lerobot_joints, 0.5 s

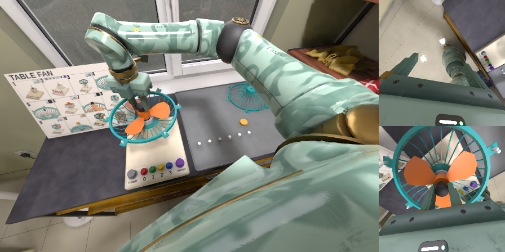R joints 99 22 -87 92 -127 116 75, 495 -72 230, 0 -1 -100, -68 -73 1, 30. L joints 31 126 -8 121 162 -106 71, 305 417 386, 0 -1 -100, 28 -96 0, 110. Torso joints 312. Base. Head -34 55. Camera 136 -40 557, 48 -32 -82, -55 -83 0
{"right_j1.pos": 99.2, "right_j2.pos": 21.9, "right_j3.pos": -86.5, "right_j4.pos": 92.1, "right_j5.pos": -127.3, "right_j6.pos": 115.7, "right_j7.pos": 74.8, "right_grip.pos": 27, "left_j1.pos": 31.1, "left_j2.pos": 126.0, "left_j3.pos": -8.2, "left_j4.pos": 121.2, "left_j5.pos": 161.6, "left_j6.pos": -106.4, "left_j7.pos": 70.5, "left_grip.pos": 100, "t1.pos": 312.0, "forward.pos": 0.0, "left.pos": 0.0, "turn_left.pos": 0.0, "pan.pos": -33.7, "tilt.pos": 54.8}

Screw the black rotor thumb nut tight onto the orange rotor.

{"right_j1.pos": 93.1, "right_j2.pos": 21.6, "right_j3.pos": -78.4, "right_j4.pos": 92.5, "right_j5.pos": -137.4, "right_j6.pos": 123.9, "right_j7.pos": 131.7, "right_grip.pos": 19, "left_j1.pos": 31.2, "left_j2.pos": 126.1, "left_j3.pos": -8.2, "left_j4.pos": 121.2, "left_j5.pos": 161.6, "left_j6.pos": -106.3, "left_j7.pos": 70.5, "left_grip.pos": 100, "t1.pos": 312.0, "forward.pos": -0.1, "left.pos": -0.1, "turn_left.pos": 0.0, "pan.pos": -33.6, "tilt.pos": 54.8}
